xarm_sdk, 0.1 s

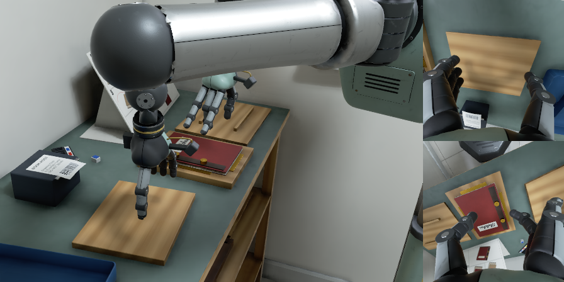R 433 4 172, -1 1 -100, 7 100 1, 60, tips 0 -39 145, 23 96 135, 0 38 147, -23 101 130. L 428 280 111, 4 -13 -99, -31 94 -14, 118, tips 0 69 145, 23 -67 147, 0 -67 147, -23 -67 147. Base. Camera -74 935 654, 44 -77 -46, -86 -51 5
right.set_servo_cartesian([433.2, 3.9, 171.6, 179.3, -0.4, 175.8])
right.set_gripper_position(402)
right.move_thumb(0.0, -39.5, 145.2)
right.move_index(23.0, 96.0, 134.9)
right.move_middle(0.0, 37.9, 146.8)
right.move_ring(-23.0, 101.5, 130.2)
left.set_servo_cartesian([428.4, 280.4, 110.6, -172.2, -0.1, -162.0])
left.set_gripper_position(795)
left.move_thumb(0.0, 68.8, 145.1)
left.move_index(23.0, -67.1, 146.5)
left.move_middle(0.0, -66.8, 146.7)
left.move_ring(-23.0, -66.7, 146.9)
base.move(0.0, 0.0, 0.0)

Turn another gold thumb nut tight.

finish()
